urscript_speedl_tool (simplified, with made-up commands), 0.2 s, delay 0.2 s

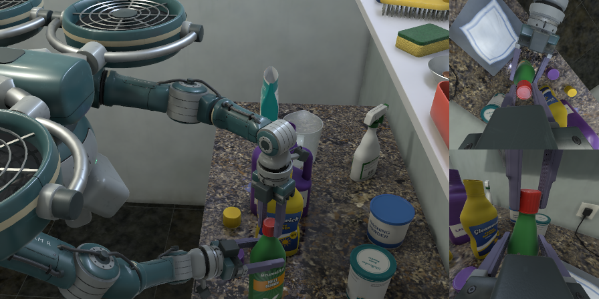R 101 818 746, 87 26 42, 43 0 -90, 60. L 96 736 743, 0 100 0, -74 0 68, 31. Camera 1007, 0 58 81, 100 0 0

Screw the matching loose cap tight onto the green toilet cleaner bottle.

right: speedl(in_tool([0.000, 0.000, 0.000, 0.00, 0.00, 0.00]), a=5)
right: rq_move(94)
left: speedl(in_tool([0.000, 0.000, -0.004, -0.01, -0.01, 0.32]), a=5)
left: rq_move(254)
